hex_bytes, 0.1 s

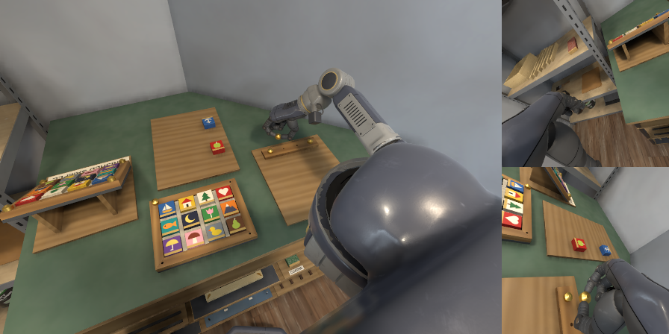R 86 506 563, -6 100 2, -95 -7 32, 6, tips 18 32 106, 18 61 108, 6 44 65, -10 41 59, -21 41 53. L -482 386 -59, 0 100 0, 68 0 -73, 96, tips 15 12 123, 21 -106 124, 4 -106 125, -13 -107 122, -28 -104 102. Base. Head -43 49. Camera 591, 0 75 66, 100 0 0

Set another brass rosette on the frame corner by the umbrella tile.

90391080780081E619F9A8008008008008008008008008008008008008008008007FE7FC802800800800000800800800800800800800800800800800800800800800800800800800800
